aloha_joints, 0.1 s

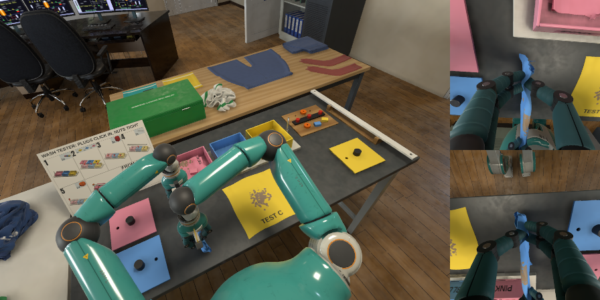R joints 143 35 -77 109 115 -85 15, 335 72 118, -1 0 -100, 0 100 0, 0, tips 0 -6 143, 12 7 145, -12 7 145. L joints 135 54 -83 92 -71 92 -22, 525 74 117, 0 0 -100, 1 -100 0, 0, tips 0 6 143, 12 -8 145, -12 -8 146. Torso joints 337. Base. Camera -13 68 850, 66 -24 -71, -42 -90 -9
[2.357, 0.941, -1.451, 1.599, -1.232, 1.606, -0.391, 0.00, 0.000, 0.006, 0.143, 0.012, -0.008, 0.145, -0.012, -0.008, 0.146, 2.501, 0.608, -1.351, 1.904, 2.012, -1.489, 0.258, 0.00, 0.000, -0.006, 0.143, 0.012, 0.007, 0.145, -0.012, 0.007, 0.145, 0.337, 0.000, 0.000, 0.000]

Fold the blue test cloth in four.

[2.331, 0.912, -1.458, 1.599, -1.251, 1.571, -0.373, 0.00, 0.000, 0.000, 0.141, 0.012, -0.003, 0.143, -0.012, -0.002, 0.143, 2.468, 0.636, -1.370, 1.964, 1.978, -1.462, 0.267, 0.00, 0.000, 0.000, 0.141, 0.012, 0.002, 0.143, -0.012, 0.002, 0.143, 0.337, 0.000, 0.000, 0.000]
